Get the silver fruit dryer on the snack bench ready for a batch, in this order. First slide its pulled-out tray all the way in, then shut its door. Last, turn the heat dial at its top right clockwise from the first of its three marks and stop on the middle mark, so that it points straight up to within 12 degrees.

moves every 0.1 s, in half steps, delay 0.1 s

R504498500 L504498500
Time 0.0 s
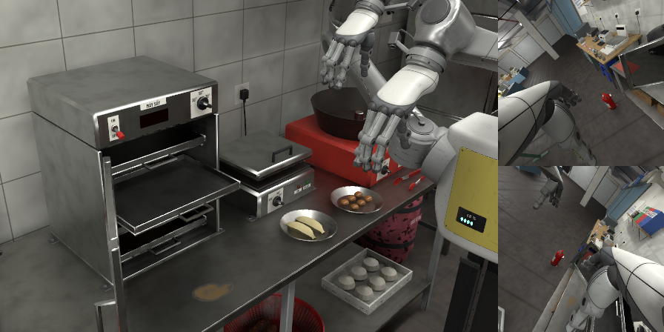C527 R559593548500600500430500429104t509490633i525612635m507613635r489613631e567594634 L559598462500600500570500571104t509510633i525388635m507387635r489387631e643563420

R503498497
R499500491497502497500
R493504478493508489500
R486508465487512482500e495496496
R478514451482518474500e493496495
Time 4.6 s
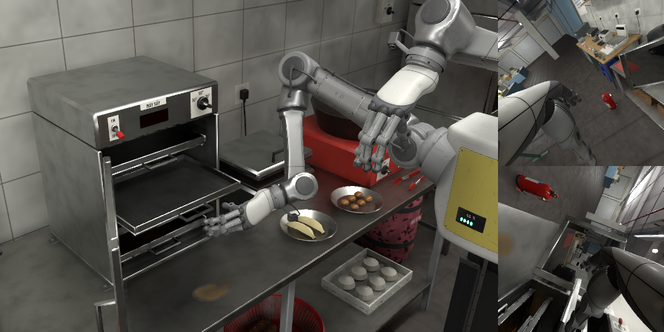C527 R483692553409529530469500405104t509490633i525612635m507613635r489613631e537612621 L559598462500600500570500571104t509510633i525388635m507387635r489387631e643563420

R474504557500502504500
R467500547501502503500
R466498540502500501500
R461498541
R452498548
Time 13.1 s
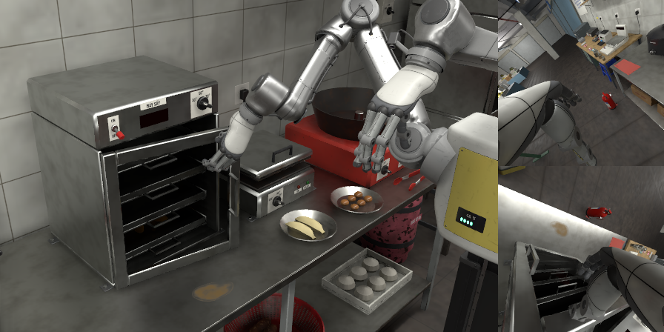C527 R479657581438553558482562424061t512512634i525590636m506590635r489591631e573573621 L559598462500600500570500571104t509510633i525388635m507387635r489387631e643563420

R489502530514494508500
R488502525512494507500
R489502524512496509500
R490502522510496508500
R490500520511496506500
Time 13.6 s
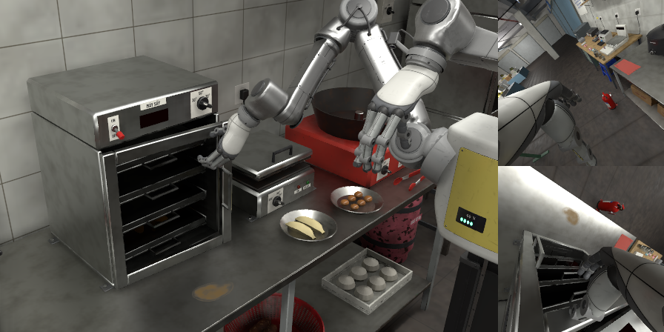C527 R475657589431540561481571432061t512512634i525590636m506590635r489591631e572574622 L559598462500600500570500571104t509510633i525388635m507387635r489387631e643563420

R490500520509496505500
R488500519507498505500
R485500522
R482500525
R477502526500498500500t499496501
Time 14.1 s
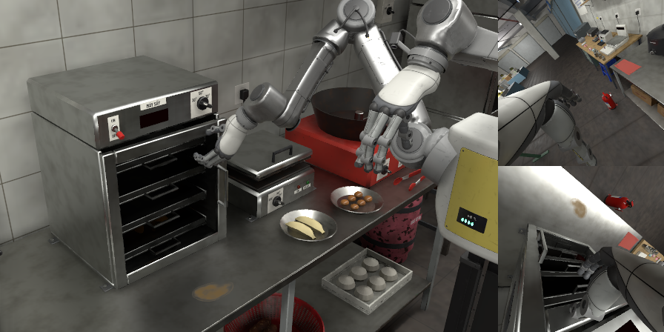C527 R472657594428532562479575437058t513515633i525590636m506590635r489591631e571575622 L559598461500600500570500571104t509510633i525388635m507387635r489387631e643563420

R475504527t499494501
R478504524t499493501
R483504517t499492501
Rt498491501
Rt498490501
R485504516t498489501
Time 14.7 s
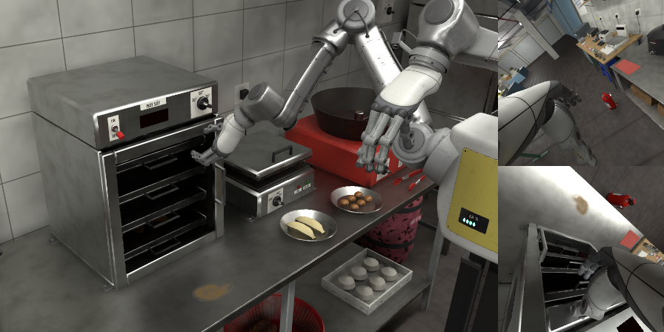C527 R470657596428531562478575437057t513517634i525590636m506590635r489591631e570576622 L560598461500600500570500571104t509510633i525388635m507387635r489387631e642563420

R489504513t498488501
R497500507t499495501i500498500m500498500r500498500
R510490497503498499500t500502500i500495500m500495500r500495500
R526478486506500500500t500503500i500492500m500491500r500492500
R539456481515502506500i500495500m500495500r500495500e518482492
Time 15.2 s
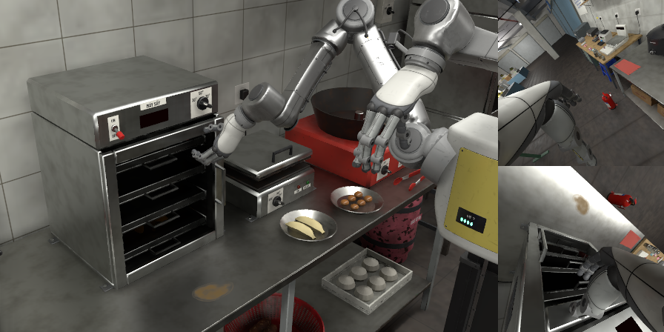C527 R471656595428529563478576439054t513516634i525586636m506586636r489587631e571575622 L558598462500600500570500571104t509510633i525388635m507387635r489387631e642563420

R544434480522502510500t501504500i500495500m500495500r500495500e520490499
R538426491525502512500t501504500i500496500m500497500r500496500e515502510
R525430503527504512500t500501500i500499500m500499500e508514518
R511442511524504511500t501509498i500494499m500497499e501520520
R503456514518504509500t500501500i500499500m500499500e498518516
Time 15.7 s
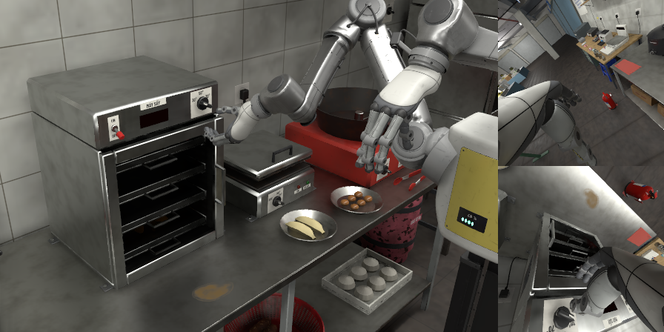C527 R480638593428508568469585457043t514521634i525580636m506580635r489580631e577573623 L560598461500600500570500571104t509510633i525388635m507387635r489387631e643563419

R502470511512504507500t500505499i500496499m500498499e495514513
R505480504507502505500t500498500i500502500m500501500e494512511
R506488500t500498500e495508507
Rm500501501
hold
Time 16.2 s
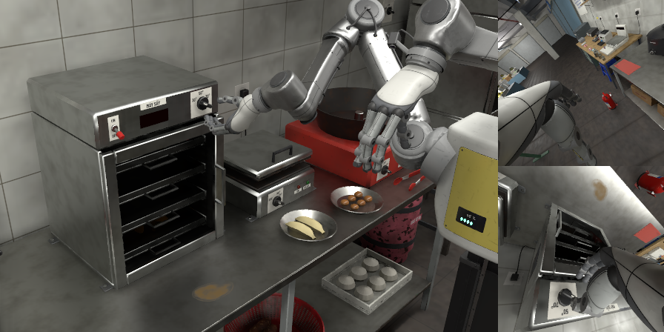C527 R480632595429500570465587464038t514524634i525578635m506579635r489580631e578576627 L559598462500600500570500571104t509510633i525388635m507387635r489387631e643563420

R502498501
Rt500501500i500499500m500498499r500498500
R499498504t501505500i500496500m500495499r500495500
R495496509t501508500i500492500m500491500r500492500
R487496517t502510500i500490500m500490500r500495500
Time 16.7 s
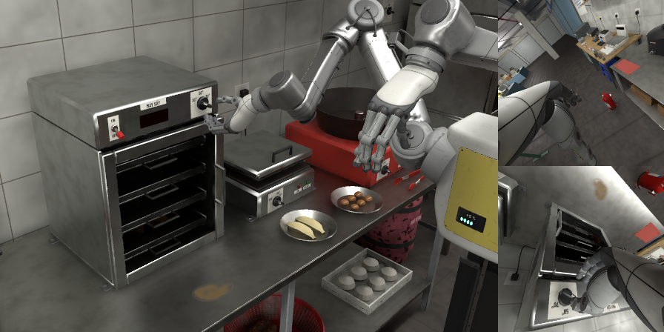C527 R479632596429500570465587464034t515526634i525576635m506576635r489576631e577576627 L559598462500600500570500571104t509510633i525388635m507387635r489387631e643563420

R479496522t500506499i500497500m500499500r500495500
R475496527t500498500m500499500r500499500
R476498525t500499500i500498500m500498500r500496500
R484498520t500501501
R491496512
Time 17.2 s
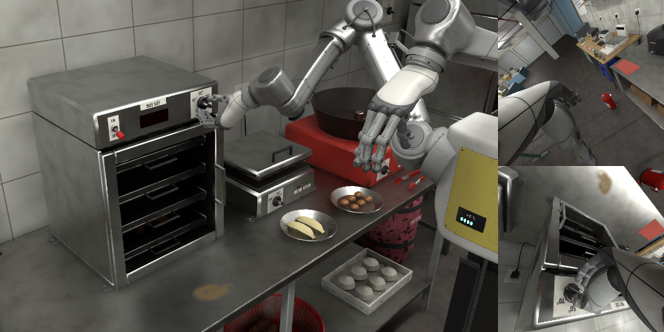C527 R472632602429500570465587464022t515531634i525569635m506569635r489569631e577577627 L559598462500600500570500571104t509510633i525388635m507387635r489387631e643563420

Rt500502500
Rt501509497i499495498m500497499r500498500
Rt501510497i499494498m500496499r500494500
Rt501511497i499495499r500494500
Rt501511497i500497500
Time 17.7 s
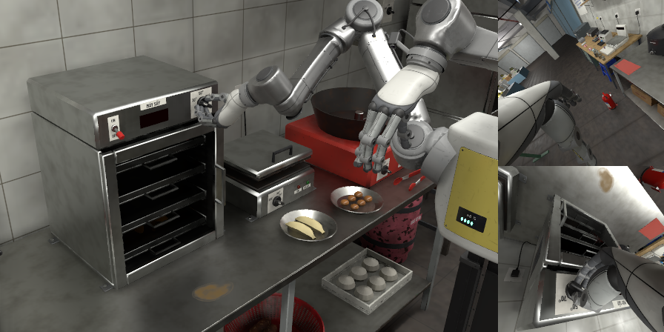C527 R471632603429500570465586464013t516534634i524562634m506564634r489564631e577577627 L559598462500600500570500571104t509510633i525388635m507387635r489387631e643563420

Rt501512497m500499500
Rt501513496i500497499m500499500
R504500500491500507500t501514496i499496499
R503502499481500516500t501515495i499496498m500499499
R502502501470500527500t501516495i499495498m500498499
R504500501460500538500t501518494e522542538
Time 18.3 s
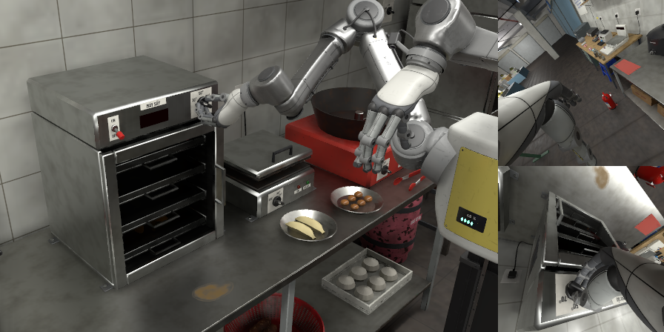C527 R471632603429500570460582459012t516534634i524561634m506563634r489562631e578578628 L559598462500600500570500571104t509510633i525388635m507387635r489387631e643563420

R504500501453500546500t502519493i500495498
R502500501449500549500t502519493i500493498m500494498r500499500
R503500499449498549500t501518494i499493498m499492497r500498500
R503502499450498547500t501518493i499493497m499492497e507574539
R503502499457498541500t502521492i499492497m499492497
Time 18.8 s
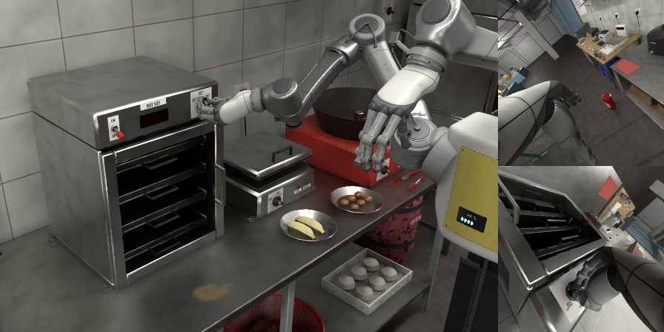C527 R472631603429500570434535434008t517538633i524559633m507565634r489561631e584592639 L559598462500600500570500571104t509510633i525388635m507387635r489387631e643563420

R503502499464500533500t502522492i499491497m500491497r500499500
R503502499474500524500t502523491
R501502498485500516500t502524491i498490496m500491497
R501502498493500508500t502526489i498489495
Rt503527489m499491496
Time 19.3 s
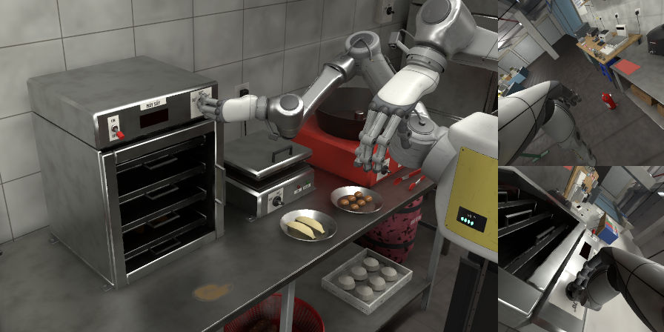C527 R472631603429500570430496429007t517538633i524558634m507563635r489559631e584603644 L559598462500600500570500571104t509510633i525388635m507387635r489387631e643563419

Rt503528488i498488495
Rt503529488m500490496
Rt503530487i498487494
Rt503529487
R500502500494500504500t503529487
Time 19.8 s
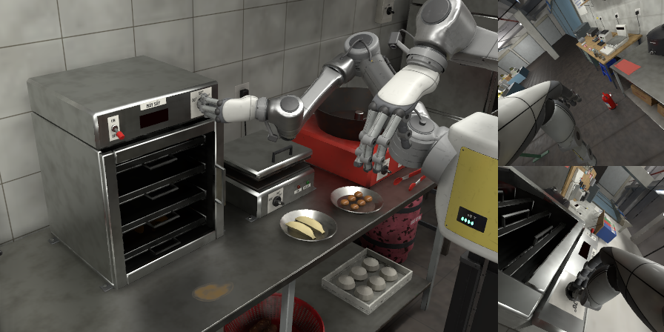C527 R472631603429500570430494429006t517538633i523558634m507563635r489559631e584604644 L559598462500600500570500571104t509510633i525388635m507387635r489387631e643563420

R500502500486500514500t503529487m499491496
R501502498480500518500t503529487
R501502498481498516500t503529487
R501502498488498510500t503529487
Rt503529487
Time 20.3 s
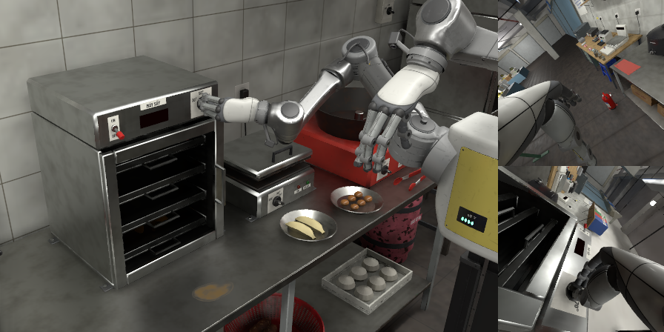C527 R472631603429500570432478430006t517538633i523558634m507562635r489559631e583607645 L559598462500600500570500571104t509510633i525388635m507387635r489387631e643563420

Rt503529487
R501502498499500502500t502529487
Rt502529487
Rt502529487
R502498501500500500500t502529487
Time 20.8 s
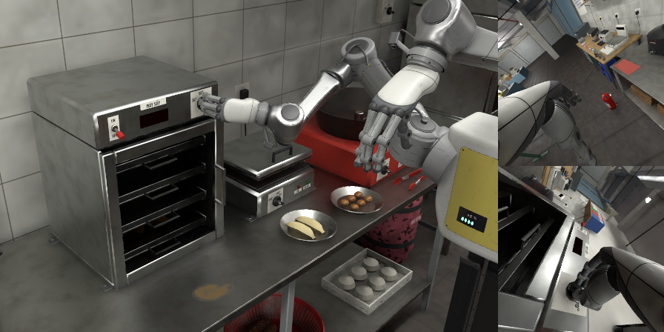C527 R472631603429499570432475431006t517538633i523559634m507562635r489559631e582608645 L559598462500600500570500571104t509510633i525388635m507387635r489387631e643563420

Rt502529487
Rt502529487m499491495
Rt502529487
R504498501500500500500t502529487
Rt502529488
Rt502528488
Rt502528488
R504498501500500500500t502528488
Rt501528488
Rt501527488
Rt501527488
Rt501527488m499489495
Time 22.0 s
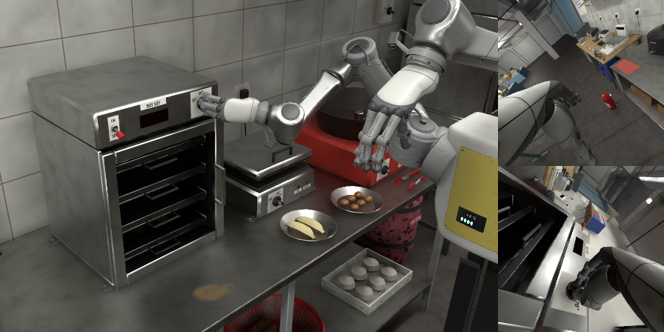C527 R472631603429500570432476431007t517539633i523559634m507563635r489559631e583608645 L559598462500600500570500571104t509510633i525388635m507387635r489387631e643563420

Rt500516495i500492497m500494498
Rt500501500i500499500m500499500
Rt500499500i500501500m500501500r500501500
hold
Rt500500499i500501499m500501499r500502500
Rt500500499r500502500
Rt500498500i499502500m500502500r500503500
Rm500502500
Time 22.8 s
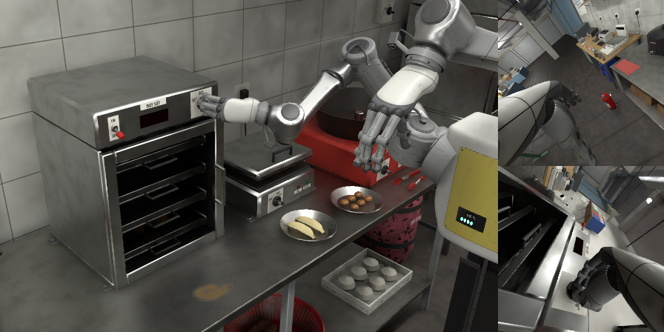C527 R472632604429500570432476431011t516537633i523562634m507566635r489561631e583608645 L559598462500600500570500571104t509510633i525388635m507387635r489387631e643563420

R504498495t499495500i500506501m500505500r500506500
R505500491497500501500t498490501i501510501m500508500r500510500
R510498485t498489501i502513501m500510501r500510500
R520494475496500499500t498489501i501513501m500511501r500511500
R527486463495500496500t498490500i501512500m500511500r500512500
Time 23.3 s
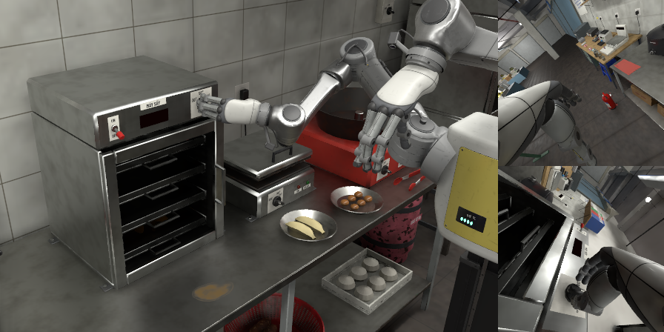C527 R473632601429501570432475431034t514526634i524575635m507576635r489573631e582608645 L559598462500600500570500571104t509510633i525388635m507387635r489387631e643563419

R527476452493500491500t498489500i501511500m500511500r500513500
R521466444490500488500r500511500
R515460444486500486500i500504500r500506500
R509464454486500486500e468514494
R504474472490500492500e470534499
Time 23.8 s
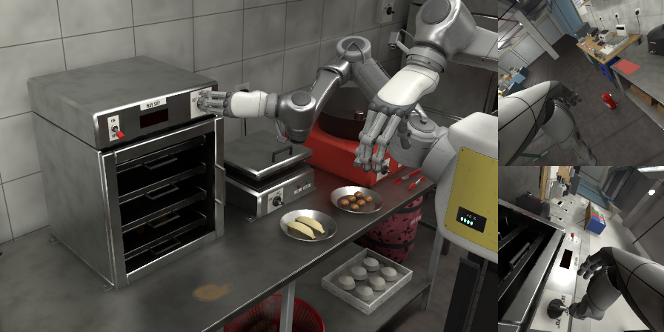C527 R477626589429513569430476433059t512514634i525588635m507589635r489589631e577607643 L559598462500600500570500571104t509510633i525388635m507387635r489387631e643563419

R501482485493500495500e471558504
R504486491495500496500e467582503
R503486486497500497500e458588497
R501486485497500497500e464556493
R502488488e479520494
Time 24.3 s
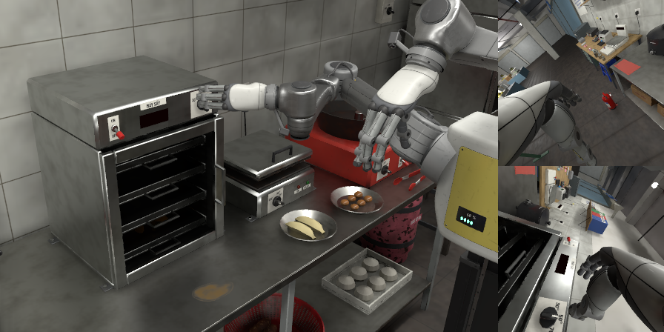C527 R477621583431523568428476435059t512513634i525588635m507589635r489589631e569624643 L559598462500600500570500571104t509510633i525388635m507387635r489387631e643563420

R504494495498500499500
hold
hold
hold
R504498500
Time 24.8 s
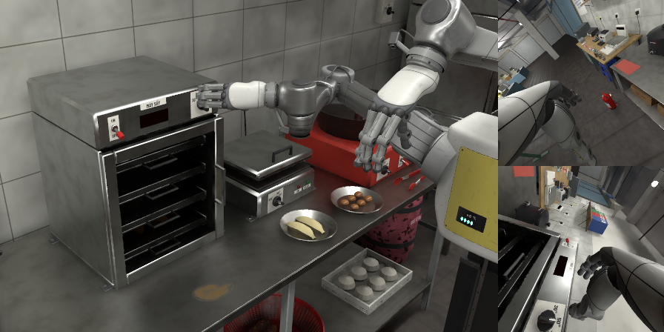C527 R477620582431524568428476435059t512513634i525588635m507589635r489589631e566627642 L559598462500600500570500571104t509510633i525388635m507387635r489387631e643563419

hold
hold
L504498500
hold
hold
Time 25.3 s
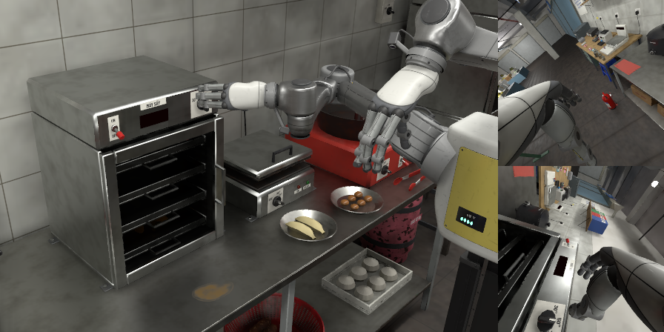C527 R477620582431524568428476435059t512513634i525588635m507589635r489589631e566627642 L559598462500600500570500571104t509510633i525388635m507387635r489387631e643563419

hold
hold
hold
hold
hold
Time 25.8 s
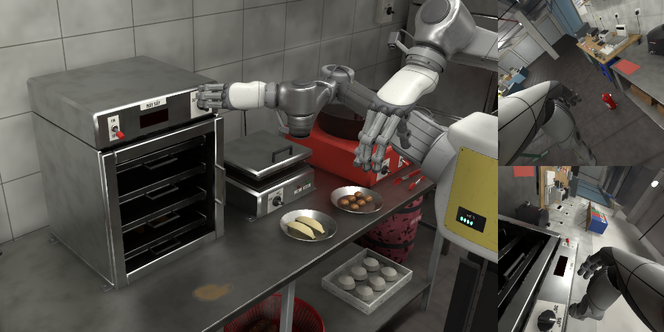C527 R477620582431524568428476435059t512513634i525588635m507589635r489589631e566627642 L559598462500600500570500571104t509510633i525388635m507387635r489387631e643563419

done
